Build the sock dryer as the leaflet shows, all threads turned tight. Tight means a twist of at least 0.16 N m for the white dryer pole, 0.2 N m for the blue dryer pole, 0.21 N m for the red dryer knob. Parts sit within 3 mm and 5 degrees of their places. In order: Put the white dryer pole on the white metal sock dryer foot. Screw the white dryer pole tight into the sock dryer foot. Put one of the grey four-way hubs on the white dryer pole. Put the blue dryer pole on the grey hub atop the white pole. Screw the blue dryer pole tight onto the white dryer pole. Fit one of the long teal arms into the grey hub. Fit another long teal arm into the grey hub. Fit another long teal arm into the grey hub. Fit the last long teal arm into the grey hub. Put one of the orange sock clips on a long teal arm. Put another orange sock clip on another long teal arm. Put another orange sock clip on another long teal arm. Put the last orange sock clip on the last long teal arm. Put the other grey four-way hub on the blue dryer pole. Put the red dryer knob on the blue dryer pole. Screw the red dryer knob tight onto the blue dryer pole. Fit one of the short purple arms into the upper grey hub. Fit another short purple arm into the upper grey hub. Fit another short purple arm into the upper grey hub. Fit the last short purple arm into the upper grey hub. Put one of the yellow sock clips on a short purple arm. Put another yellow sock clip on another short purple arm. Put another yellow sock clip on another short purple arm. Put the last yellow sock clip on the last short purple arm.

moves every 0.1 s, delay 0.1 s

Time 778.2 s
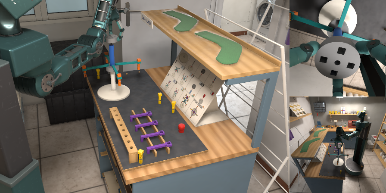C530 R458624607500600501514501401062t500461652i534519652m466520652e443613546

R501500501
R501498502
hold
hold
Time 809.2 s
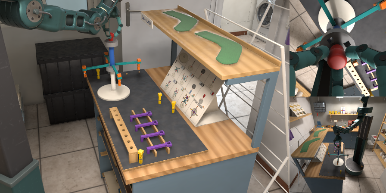C530 R458620607501600500582499443029t500476652i519511652m481511652e445582540

R500499500501482501500t500503499i496498498m504498498
R500500500500504500500t500506498i492495497m508495497
R500500500500525500500t500504499i495497498m505497498
R500501500500539500500t500504499i495497498m505497498
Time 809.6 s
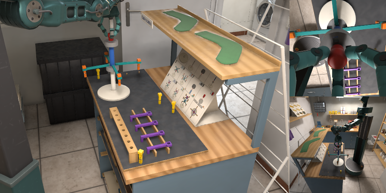C530 R458620607501600501593500463025t500478652i518510651m482510651e446578541

R500501500500545500500t500505498i494496497m506496497
R500501500500547501500t500506498i493496497m507496497
R500500500500549501500t500506497i492495496m508495496
R500500500500549500500t500507497
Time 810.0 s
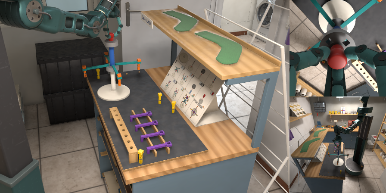C530 R458620607500600501551500414025t500478652i518510651m483510651e441592537

R500500500500549500500
R500500500500543500500t500504499i495497498m506497498
R500500500500525500500t500501500i499499500m501499500
R500500500500503500500t500499500i501500500m499500500
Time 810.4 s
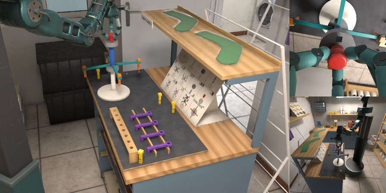C530 R458620607500600500489500401025t500478652i518510651m482510651e436597536

R500501500500478500500
R501501500499460500500
R501500500500453499500
R500499500500451500500
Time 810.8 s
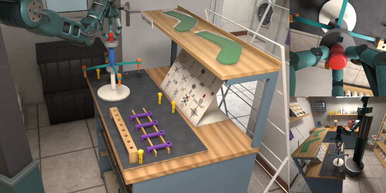C530 R458620607501600500525500403028t500477652i519511651m481511652e440593537

R500500500500451500500
R500500500500452500500
R500500500501454500500
R500499500501458500500t500498501i502501501m500500501
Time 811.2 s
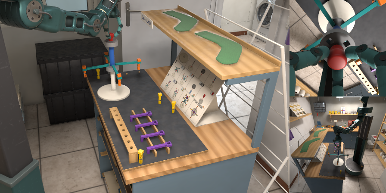C530 R458620607501600500582499443028t500477652i519511651m481511651e445581540

R500499500500473500500t500501500i499500500m501500500
R500499500500492500500t500504499i495497498m505497498
R500500500500515500500t500508497i490494496m509495496
R500501500500533500500t500508497i490494496m510495496
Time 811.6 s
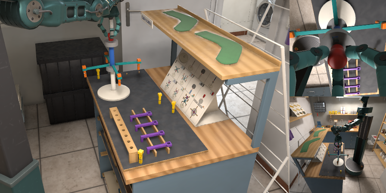C530 R458620607501600501596500471027t500477652i519511652m482511652e446573542

R500500500500543501500
R500500500500547501500
R500500500500548500500
R499500500500549500500
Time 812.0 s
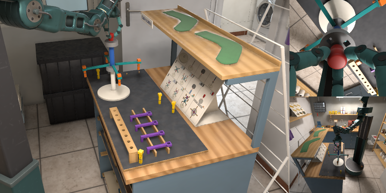C530 R458620607500600500565500424024t500478652i517510651m483510651e444588538

R500500500500549500500
R500500500500548500500i492496496m508495496
R500500500500534500500t500503499i497498498m504498498
R500500500500515500500t500499500i501500500m499500500
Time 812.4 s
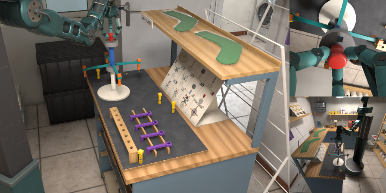C530 R458620607500600500500500400025t500478652i517510651m483510651e437596536

R501501500500490500500t500499500
R501501500500468500500t500499500
R501500499500455500500
R500500500500451500500
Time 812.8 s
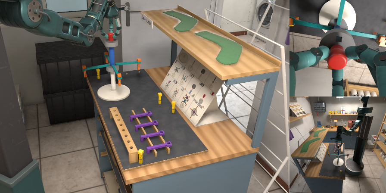C530 R458620607500600500516500401028t500476652i519511651m481511652e440594537

R500500500500451500500
R500500500500452500500
R500499500501453500500
R500499500500455500500
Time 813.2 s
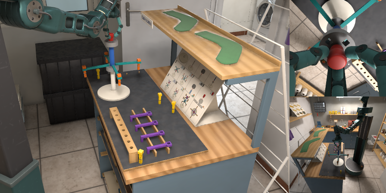C530 R458620607501600500571499430028t500476652i519511651m481511652e444586539

R500499500500465500500i501500500
R499500500500482500500t500503499i496498499m504498499
R500501500500504500500t500506498i492495497m508495497
R500500500500525500500t500503499i495497498m504497498
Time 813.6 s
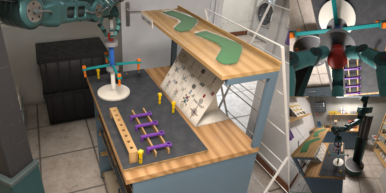C530 R458620607501600501596500471027t500477652i519511652m482510652e446572542

R500500500500538500500t500504499i495497498m505497498
R500500500500545500500
R500500500500548500500
R499500500501549500500t500505498i494496497m506496497
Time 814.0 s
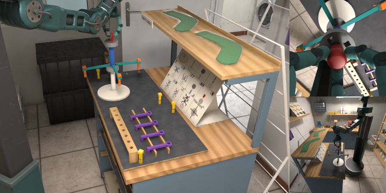C530 R458620607501600500566499424025t500477652i518510651m483510652e443589538

R500500500501549500500t500506498i493496497m507496497
R500500500500548501500t500506497i492495496m508495496
R500500500500542501500
R500500500500525500500
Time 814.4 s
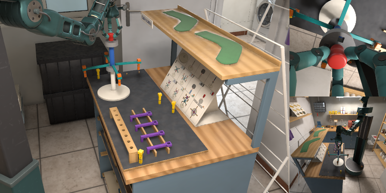C530 R458620607500600500501500400025t500478651i518510651m483510651e437597536

Rt500504498i494497497m506496497
Rt500503499i495497498m505497498
hold
R501500500500500500500t500503500i497498499m503498499
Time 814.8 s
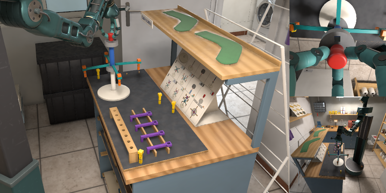C530 R458620607500600500487500401025t500477652i518510651m483510652e436597536

R500500500500501500500t500501500i499500500m501499500
R500500500500495500500t500499500i501500500m499500500
R500501500500477500500
R501501500500460500500t500500499
R501500500500453500500
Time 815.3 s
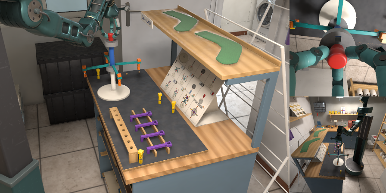C530 R458620607500600500508500400028t500476652i519511652m482511652e439595536

R501499500500452500500
R500500500500451500500
R500500501500453500500
R500499501500457500500t500501500
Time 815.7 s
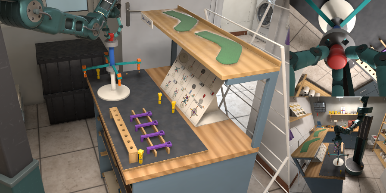C530 R458620607501600500565500424028t500476651i519511652m482511652e443588538

R500499500500461500500t500498501i502501501m499500501
R500500500500472500500t500502501
R500500500500486500500t500503501
R500500500500506500500t500504500
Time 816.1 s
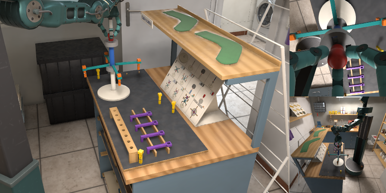C530 R458620607501600500596500471029t500477652i520512652m481511653e446571543

R500500500500524500500t500501499i496498499m504498498
R500501499500536500500t500504498i492495497m509495497
R501500499500543500500t500507497i488493495m512493495
R500500500500547500500i490494495m510494495
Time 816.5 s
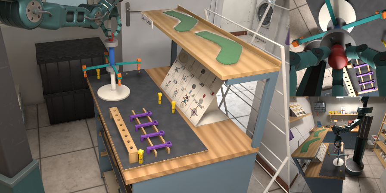C530 R458620607501600500579499438025t500478652i518511652m483510652e444585539

R500500500501549500500t500508497i491495496
R500500500501549500500i492495496
R500500500500549500500i492495496
R500500500500544500500t500505498i494496497m506496497
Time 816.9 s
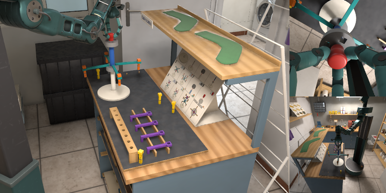C530 R458620607500600500519500402024t500478652i518510652m483510652e438596536

R500500500500527500500t500501499i498499499m502499499
R501500500500506500500t500499500i501500500m499500500
R501500500500480500500t500499500i501501500m499501500
R501500500500461500500t500498500i501501500m499501500
